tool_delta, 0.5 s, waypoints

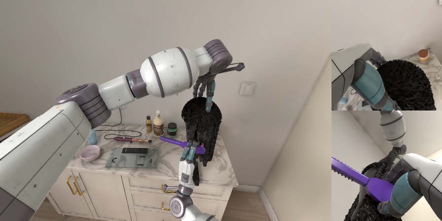R 130 502 527, 41 -24 88, -9 -97 -22, 53, tips 20 19 153, 29 92 155, 6 93 155. L 180 288 623, 1 100 1, 11 1 -99, 119, tips 22 12 151, 30 -129 154, 6 -130 155. Base. Head 6 29. Camera 750, 0 48 88, 100 0 0

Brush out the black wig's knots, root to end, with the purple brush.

R500380467536500502485t506553483i500465489m501479494 L497502510499499500487t494496500i496516503m500508501
